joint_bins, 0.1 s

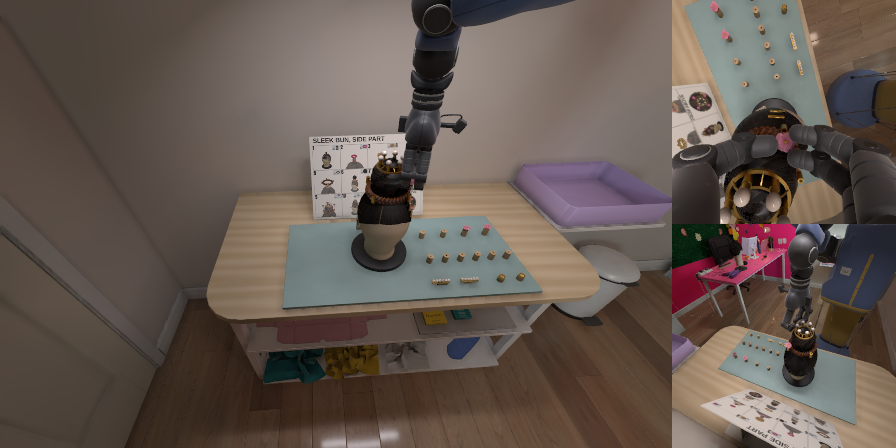R joints 130 21 -120 105 -69 33 -5, 722 -60 303, -2 -3 -100, -99 10 2, 10, tips 0 -18 159, 15 15 160, -15 15 160. Torso joints 584. Base. Camera 139 13 657, 73 15 -66, 20 -98 0

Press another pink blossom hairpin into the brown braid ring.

127 128 128 128 128 127 129 0 128 128 128 128 128 128 128 128 128 128 128 128 128
